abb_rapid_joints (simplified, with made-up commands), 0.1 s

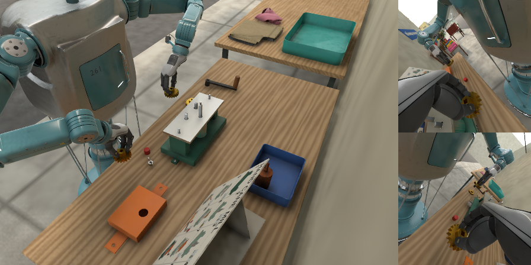R joints 54 68 -57 126 97 -63 -42, 350 -199 134, 0 0 -100, 0 100 0, 18, tips 16 30 124, 22 63 125, 5 64 125. L joints 80 66 -84 137 92 -54 -23, 315 147 157, 0 0 -100, -2 100 0, 18, tips 16 -32 124, 21 -63 125, 4 -65 125. Torso joints 307. Base. Camera 861 -609 797, -35 63 -69, 87 49 1
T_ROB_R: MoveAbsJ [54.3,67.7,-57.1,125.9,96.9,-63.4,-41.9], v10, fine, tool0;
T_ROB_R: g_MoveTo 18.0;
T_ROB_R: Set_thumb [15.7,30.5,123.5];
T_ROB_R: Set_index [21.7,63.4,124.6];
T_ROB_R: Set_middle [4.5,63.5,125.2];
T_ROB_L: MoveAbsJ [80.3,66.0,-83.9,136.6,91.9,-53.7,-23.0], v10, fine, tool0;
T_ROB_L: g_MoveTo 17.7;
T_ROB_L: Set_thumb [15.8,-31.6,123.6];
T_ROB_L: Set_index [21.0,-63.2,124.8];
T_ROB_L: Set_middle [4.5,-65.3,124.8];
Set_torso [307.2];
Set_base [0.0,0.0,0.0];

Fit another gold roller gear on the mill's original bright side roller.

T_ROB_R: MoveAbsJ [60.8,62.5,-54.9,125.1,98.8,-69.7,-35.5], v300, fine, tool0;
T_ROB_R: g_MoveTo 3.1;
T_ROB_R: Set_thumb [16.8,50.2,116.6];
T_ROB_R: Set_index [20.6,51.5,120.6];
T_ROB_R: Set_middle [4.8,55.9,122.1];
T_ROB_L: MoveAbsJ [86.1,63.0,-78.7,133.3,100.6,-59.8,-22.2], v400, fine, tool0;
T_ROB_L: g_MoveTo 3.0;
T_ROB_L: Set_thumb [17.7,-51.6,116.0];
T_ROB_L: Set_index [20.2,-49.8,120.0];
T_ROB_L: Set_middle [4.4,-58.1,122.2];
Set_base [0.2,0.1,0.0];
